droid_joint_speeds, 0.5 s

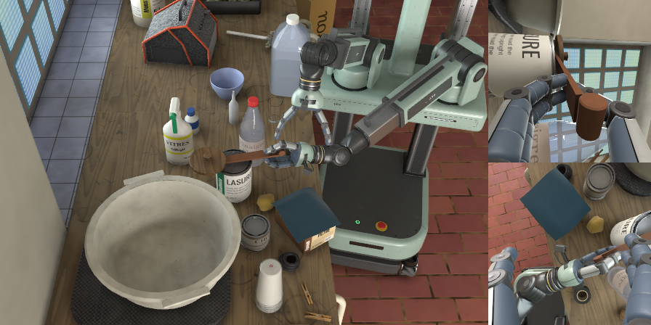R joints 17 120 48 7 -97 74, 535 -288 259, 40 0 -92, 2 -100 0, 126, tips 0 -75 145, 12 74 146, -12 74 146. L joints -44 72 109 146 -38 34, 515 -392 145, 42 -88 24, -10 22 97, 1, tips 0 9 144, 12 -9 146, -12 -10 146. Torso joints 500. Camera 1766 -192 1449, -67 -15 -73, -22 98 0

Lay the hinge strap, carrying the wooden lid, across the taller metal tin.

[0.00, 0.00, 0.000, 0.00, 0.00, 0.00, 0.00, 0.000, 0.000, 0.000, 0.000, 0.000, 0.000, 0.000, 0.000, 0.000, 0.01, -0.01, 0.001, -0.05, 0.00, 0.04, 1.00, 0.000, 0.000, 0.000, 0.000, 0.000, 0.000, 0.000, 0.000, 0.000, 0.000]
